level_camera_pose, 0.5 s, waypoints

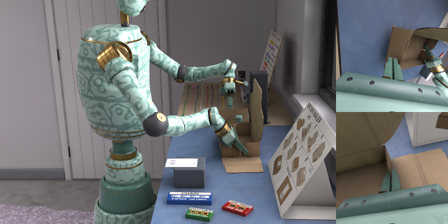R 292 671 1687, 68 74 2, -5 7 -100, 2. L 273 582 1997, -1 87 -49, -3 -49 -87, 2. Base. Camera 702, -1 28 96, 100 4 0
R573668672568574502495507400002 L568645749499587451497451413002 B500500500

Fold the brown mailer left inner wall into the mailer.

R573668673567574498496501400000 L568648733500588453497453412068
